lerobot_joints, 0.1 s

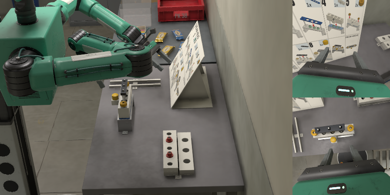R joints 90 -10 -96 125 71 -99 -49, 291 120 215, 35 3 -93, 5 -100 -1, 56. L joints 48 84 -72 120 -136 22 36, 559 371 159, 72 -35 -60, -43 -90 0, 79. Torso joints 705. Base. Camera 558 -1699 1195, -4 86 -51, 100 2 -5
{"right_j1.pos": 89.9, "right_j2.pos": -9.9, "right_j3.pos": -95.7, "right_j4.pos": 125.1, "right_j5.pos": 70.6, "right_j6.pos": -99.1, "right_j7.pos": -48.5, "right_grip.pos": 51, "left_j1.pos": 48.0, "left_j2.pos": 83.6, "left_j3.pos": -72.2, "left_j4.pos": 120.5, "left_j5.pos": -136.2, "left_j6.pos": 21.7, "left_j7.pos": 35.6, "left_grip.pos": 72, "t1.pos": 704.6, "forward.pos": 0.0, "left.pos": 0.0, "turn_left.pos": 0.0}

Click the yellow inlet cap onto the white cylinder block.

{"right_j1.pos": 91.1, "right_j2.pos": -7.7, "right_j3.pos": -95.5, "right_j4.pos": 127.4, "right_j5.pos": 75.1, "right_j6.pos": -95.8, "right_j7.pos": -48.1, "right_grip.pos": 51, "left_j1.pos": 48.7, "left_j2.pos": 83.4, "left_j3.pos": -73.8, "left_j4.pos": 120.0, "left_j5.pos": -137.6, "left_j6.pos": 21.0, "left_j7.pos": 36.7, "left_grip.pos": 72, "t1.pos": 710.3, "forward.pos": -0.1, "left.pos": 0.0, "turn_left.pos": 0.0}
